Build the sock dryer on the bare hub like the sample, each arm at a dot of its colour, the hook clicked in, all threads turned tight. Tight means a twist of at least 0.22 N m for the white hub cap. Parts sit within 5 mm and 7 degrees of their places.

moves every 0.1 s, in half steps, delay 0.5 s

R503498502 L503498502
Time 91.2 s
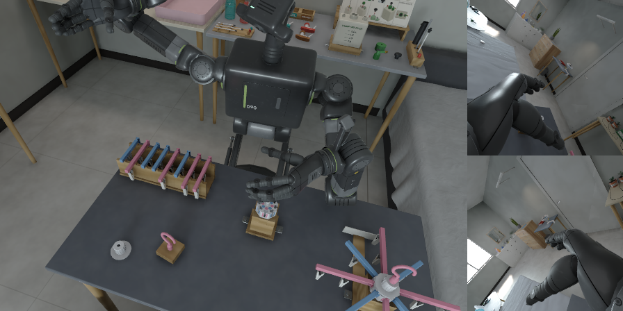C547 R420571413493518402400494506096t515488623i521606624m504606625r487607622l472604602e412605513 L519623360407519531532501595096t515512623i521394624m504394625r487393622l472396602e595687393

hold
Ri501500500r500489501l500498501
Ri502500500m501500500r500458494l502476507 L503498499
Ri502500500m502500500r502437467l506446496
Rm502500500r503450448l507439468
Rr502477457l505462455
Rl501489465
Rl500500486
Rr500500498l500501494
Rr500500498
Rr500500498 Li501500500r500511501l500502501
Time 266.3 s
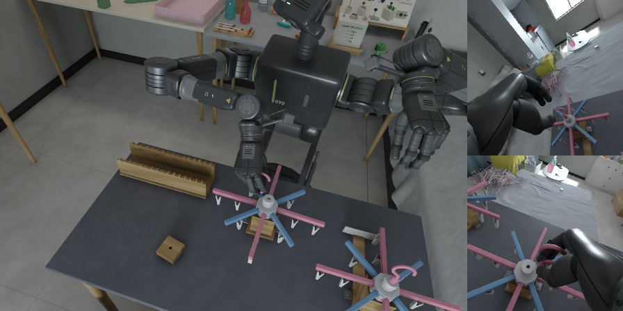C547 R527662377533594489468500405006t515535624i524555625m506558626r490543556l478542551e451621447 L592607356493594466500534594023t515473625i524435626m507434625r490460566l478461559e667601404

R530502493496494519500
R526506495495494516500
R518510497497496512500
R507512500
R502512501
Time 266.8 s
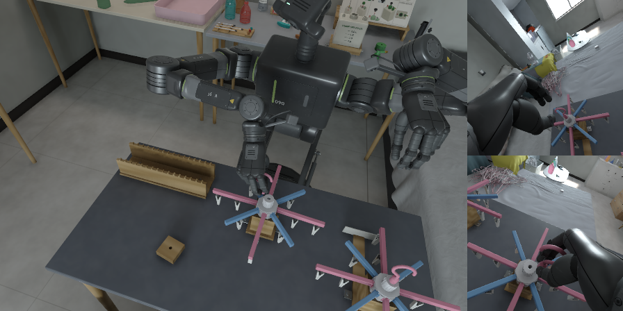C547 R529663377529595489470499405007t515535624i524555625m506558626r490543556l478542551e452620445 L592607356493594466500534594023t515473625i524435626m507434625r490460566l478461559e667601404

R499514502
R501512503
hold
hold
hold
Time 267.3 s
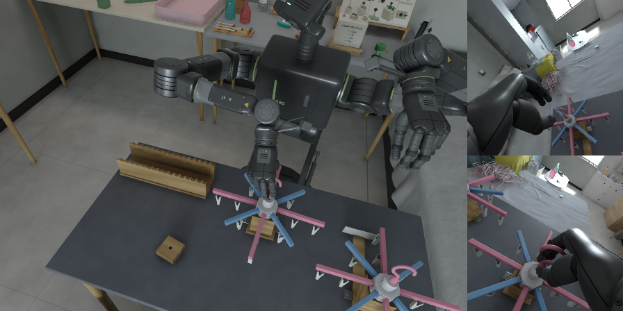C547 R533665375519597488473494404007t515535624i524555625m506558626r490543556l478542551e459618440 L592607356493594466500534594023t515473625i524435626m507434625r490460566l478461559e667601404

hold
hold
hold
R497498501
R496498502
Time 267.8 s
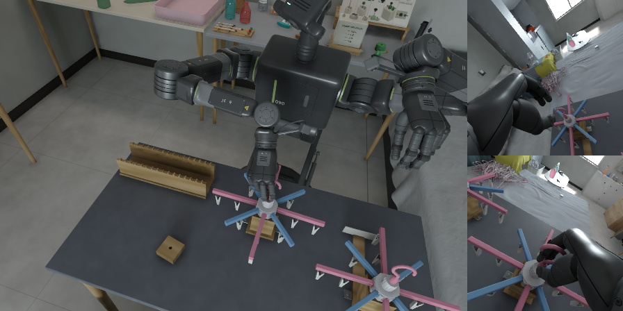C547 R534668375519597488473494404007t515535624i524555625m506558626r490543556l478542551e459619439 L592607356493594466500534594023t515473625i524435626m507434625r490460566l478461559e667601404

hold
hold
hold
R499502502
R499506502
R499512502
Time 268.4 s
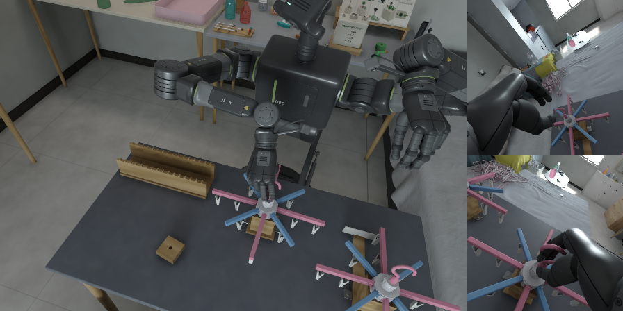C547 R533668375519597488473494404007t515535624i524555625m506558626r490543556l478542551e459619439 L592607356493594466500534594023t515473625i524435626m507434625r490460566l478461559e667601404

R499514502t499518493i499494498m499487493
R496516502t499519493i499493498
R496522502t499522491i498492497m500486492
R497526501t500524490i497491496m500485492
R497530501t503526489i497488495m500486494
R497532501
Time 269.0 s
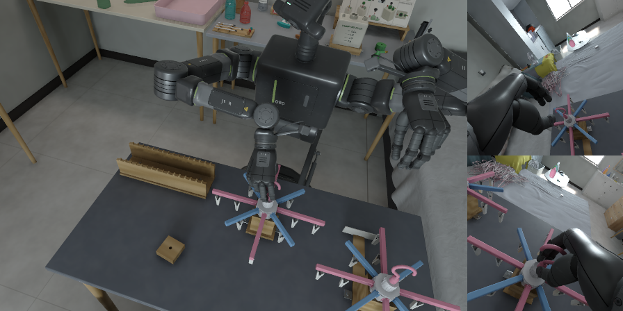C547 R533669375520597488473494404006t515535624i524554625m506557625r490543556l478542551e459620439 L592607356493594466500534594023t515473625i524435626m507434625r490460566l478461559e667601404

R496532502
R497532501
R497534501
hold
R497534501
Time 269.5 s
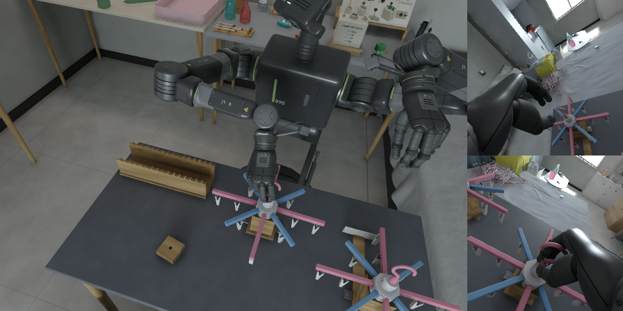C547 R534669375520597487473492404005t516536623i524554625m505557625r490543556l478542551e458621439 L592606356493594466500534594023t515473625i524435626m507434625r490460566l478461559e667601404

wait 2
R498510499503500499500
R498514499504500500500
R498512499
R498504499
R498500499
R498498499
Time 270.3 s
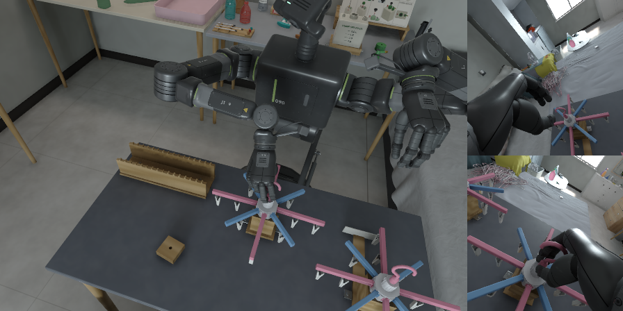C547 R533670375520597486473492404005t517536623i525554625m506558625r490543556l478542551e458622439 L592606356493594466500534594023t515473625i524435626m507434625r490460566l478461559e667601404

hold
R499498502
hold
hold
Rt500513496i498494498m499492497
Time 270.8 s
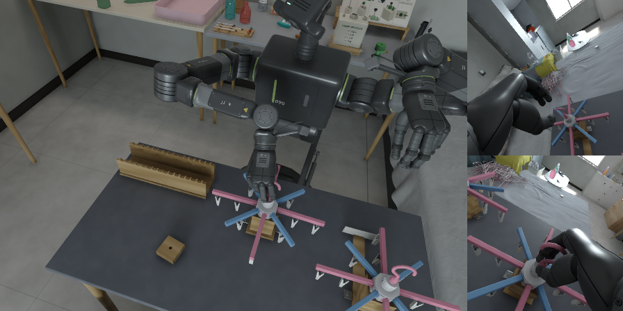C547 R533669375520597488473493404005t517535624i525554625m506557625r490543556l478542551e458621439 L592607356493594466500534594023t515473625i524435626m507434625r490460566l478461559e667601404

Rt501500500i500499500m500499500
Rt500499500i500501500m500501500
R499500502t500499500i500502500m501502500
Rt500499500i500503500m500503500
Rt500498500i500503500m500503500
Rt499492500i500511500m500508500r500498504l501498502
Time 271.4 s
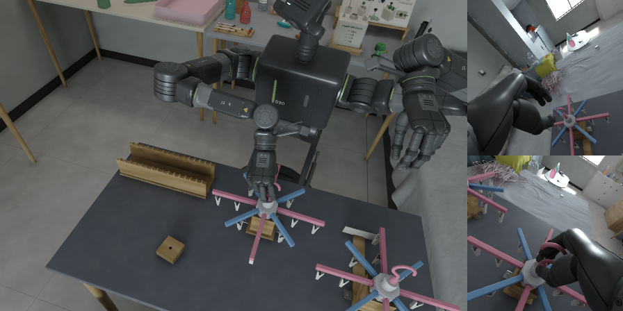C547 R533669375519597488473493404006t517535624i525554625m506558626r490543556l478542551e458621439 L592606356493594466500534594023t515473625i524435626m507434625r490460566l478461559e667601404

Rt498486499i499515500m500512499r500499503l501497503
Rt498490500r500498507l500498505
Rt499496500
Rr500500504l500500502
R498496503r500500502l501500502
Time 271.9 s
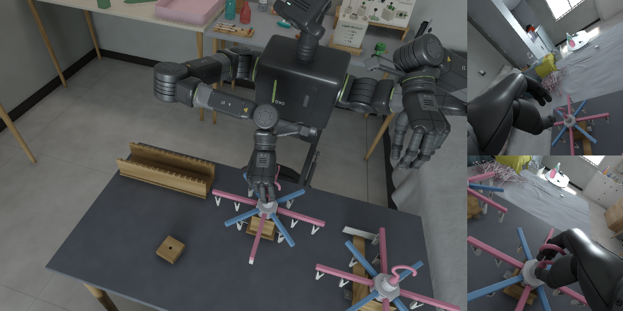C547 R533669375520597488473493404014t517531624i525558625m506561626r490543556l478542551e458621439 L592607356493594466500534594023t515473625i524435626m507434625r490460566l478461559e667601404

R493480503r500500502
R487460506
R477432507r500500502l500500502e489464522
R470410510e487452529
R473390514e490444532
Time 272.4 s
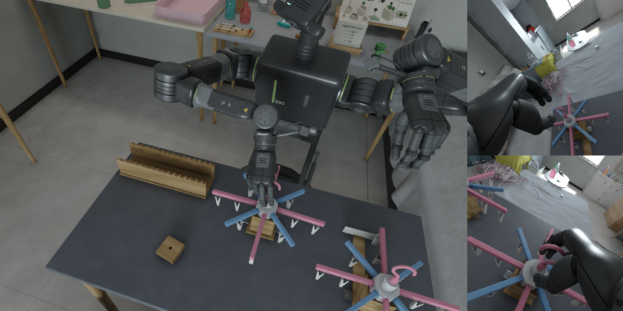C547 R533669375520597488473494404037t515521624i524572625m506573625r490541564l478539556e458621439 L592607356493594466500534594023t515473625i524435626m507434625r490460566l478461559e667601404

R479386523
R484404553r500499500
R486430585
R486452601
R486462597
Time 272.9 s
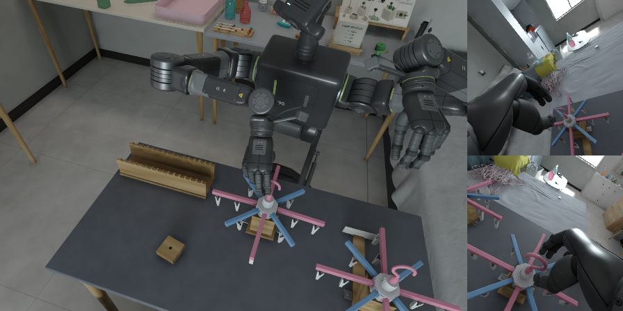C547 R529655376520597488473493404037t515521624i524572625m506573625r490541566l479539559e456615443 L592607356493594466500534594023t515473625i524435626m507434625r490460566l478461559e667601404

R488474577e480478544
R492484551
R497490528
hold
hold
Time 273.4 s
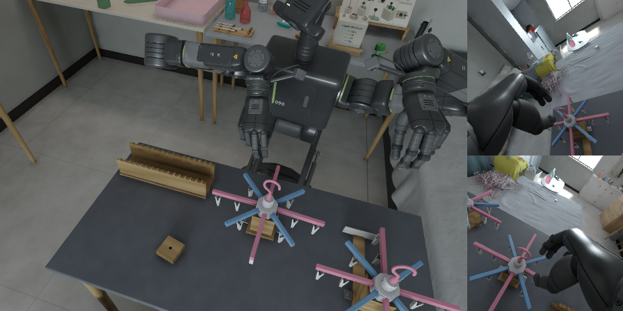C547 R525636392520597487473493404037t515521624i524572625m506573625r490540566l479539559e451605453 L592606356493594466500534594023t515473625i524435626m507434625r490460566l478461559e667602404

hold
hold
hold
hold
hold
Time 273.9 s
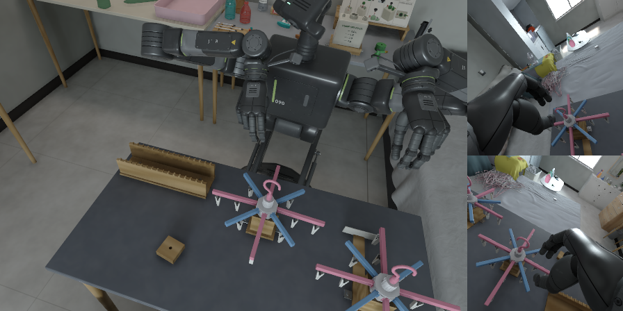C547 R524633401520597488473493404037t515521624i524572625m506573625r490540566l479539559e448602460 L592607356493594467500534594023t515473625i524435626m507434625r490460566l478461559e667601404

hold
hold
hold
hold
hold
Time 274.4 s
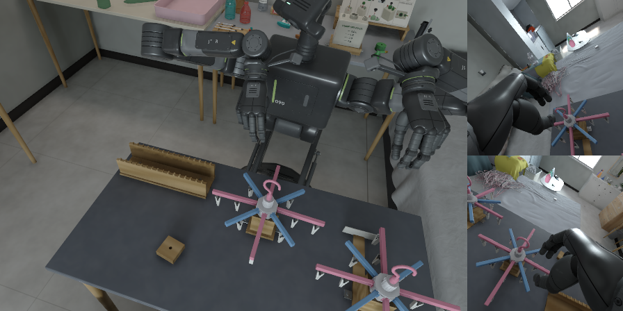C547 R524633401520597488473494404037t515521624i524572625m506573625r490540566l479539559e448602460 L592607356493594466500534594023t515473625i524435626m507434625r490460566l478461559e667601404

hold
hold
hold
